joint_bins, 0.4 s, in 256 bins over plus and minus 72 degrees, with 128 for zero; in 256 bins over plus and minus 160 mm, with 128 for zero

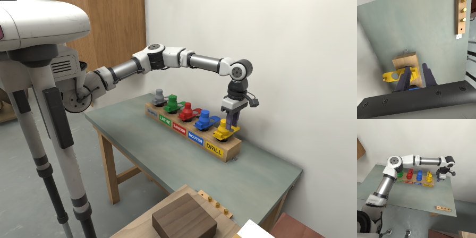R joints 8 105 93 79 75 90 10, 637 -440 199, 1 0 -100, -99 11 -1, 30. Torso joints 639. Base. Camera -78 -742 640, 68 54 -49, 64 -77 3

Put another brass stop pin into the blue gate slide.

138 126 131 148 131 119 99 71 128 128 128 128
